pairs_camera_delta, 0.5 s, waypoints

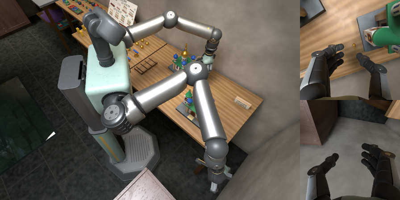R 316 371 772, 34 68 65, 55 -71 45, 59, tips 0 -39 145, 23 38 146, 0 38 147, -23 38 147. L 392 -221 1245, -1 60 80, -22 -78 58, 31, tips 0 26 145, 23 -24 147, 0 -24 147, -23 -24 147. Base. Camera 1865, -5 -56 -82

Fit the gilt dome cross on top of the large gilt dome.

R: position x=+0 y=+0 z=+0 rotation rx=+0.1 ry=+0.0 rz=+0.0 grip=+1 thumb thumb_x=+0 thumb_y=+0 thumb_z=+0 index index_x=+0 index_y=+0 index_z=+0 middle middle_x=+0 middle_y=+1 middle_z=-1 ring ring_x=+0 ring_y=+0 ring_z=+0 | L: position x=+11 y=+16 z=+65 rotation rx=-2.9 ry=-15.4 rz=-16.7 grip=-1 thumb thumb_x=+0 thumb_y=+0 thumb_z=+0 index index_x=+0 index_y=+1 index_z=+0 middle middle_x=+0 middle_y=+0 middle_z=+0 ring ring_x=+0 ring_y=+1 ring_z=+0 | base forward=+0 left=+0 turn_left=+0.0
